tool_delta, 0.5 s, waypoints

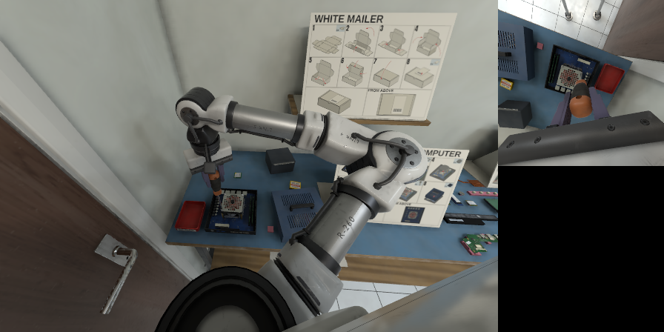R -102 378 320, 1 100 0, -88 1 -48, 31. Base. Head -16 45. Camera 622, 0 71 71, 100 0 0

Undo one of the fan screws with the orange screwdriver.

R498502500499500635490 B500500499 E504500
